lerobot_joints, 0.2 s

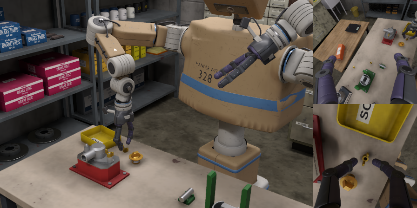R joints 104 36 -119 121 -66 -2 -24, 319 -255 834, -1 0 -100, -96 -29 1, 32, tips 0 -24 146, 0 24 147. L joints 135 59 -76 130 -70 18 -146, 379 189 1219, 58 -52 -62, -76 -62 -20, 126, tips 0 75 146, 0 -74 147. Torso joints 469. Base. Camera 1113 687 1526, -66 -64 -40, -70 71 1
{"right_j1.pos": 104.1, "right_j2.pos": 35.8, "right_j3.pos": -119.4, "right_j4.pos": 121.5, "right_j5.pos": -66.3, "right_j6.pos": -2.0, "right_j7.pos": -24.4, "right_grip.pos": 25, "right_thumb_x.pos": 0.0, "right_thumb_y.pos": -24.4, "right_thumb_z.pos": 146.3, "right_index_x.pos": 0.0, "right_index_y.pos": 24.1, "right_index_z.pos": 146.6, "left_j1.pos": 134.9, "left_j2.pos": 59.5, "left_j3.pos": -75.5, "left_j4.pos": 130.4, "left_j5.pos": -70.2, "left_j6.pos": 18.3, "left_j7.pos": -146.3, "left_grip.pos": 100, "left_thumb_x.pos": 0.0, "left_thumb_y.pos": 74.6, "left_thumb_z.pos": 146.0, "left_index_x.pos": 0.0, "left_index_y.pos": -74.1, "left_index_z.pos": 146.5, "t1.pos": 469.4, "forward.pos": 0.0, "left.pos": 0.0, "turn_left.pos": 0.0}

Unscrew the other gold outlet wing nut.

{"right_j1.pos": 108.4, "right_j2.pos": 35.1, "right_j3.pos": -116.7, "right_j4.pos": 121.2, "right_j5.pos": -68.9, "right_j6.pos": 3.5, "right_j7.pos": -23.7, "right_grip.pos": 25, "right_thumb_x.pos": 0.0, "right_thumb_y.pos": -24.6, "right_thumb_z.pos": 146.3, "right_index_x.pos": 0.0, "right_index_y.pos": 24.9, "right_index_z.pos": 146.8, "left_j1.pos": 134.9, "left_j2.pos": 59.5, "left_j3.pos": -75.5, "left_j4.pos": 130.4, "left_j5.pos": -70.2, "left_j6.pos": 18.3, "left_j7.pos": -146.3, "left_grip.pos": 100, "left_thumb_x.pos": 0.0, "left_thumb_y.pos": 74.6, "left_thumb_z.pos": 146.0, "left_index_x.pos": 0.0, "left_index_y.pos": -74.1, "left_index_z.pos": 146.5, "t1.pos": 469.4, "forward.pos": 0.1, "left.pos": 0.0, "turn_left.pos": 0.0}
